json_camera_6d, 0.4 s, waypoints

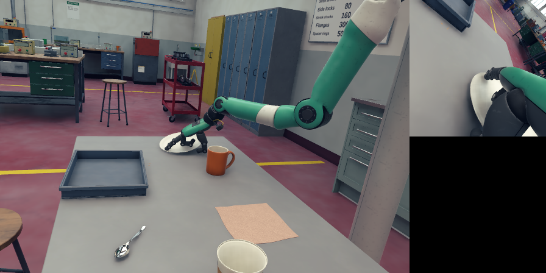R -61 70 1325, -7 85 52, -99 -10 3, 66, tips 24 24 133, 36 166 131, 8 55 93. Camera 457, 10 -95 -29
{"arm": {"position": [-0.061, 0.070, 1.325], "rotation": [-0.078, 0.514, -0.854, -0.995, -0.097, 0.032], "gripper": 0.066, "thumb": [0.024, 0.024, 0.133], "index": [0.036, 0.166, 0.131], "middle": [0.008, 0.055, 0.093]}}

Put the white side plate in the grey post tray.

{"arm": {"position": [-0.061, 0.068, 1.339], "rotation": [0.049, 0.527, -0.848, -0.996, -0.039, -0.082], "gripper": 0.064, "thumb": [0.024, 0.024, 0.133], "index": [0.034, 0.164, 0.133], "middle": [0.008, 0.055, 0.093]}}
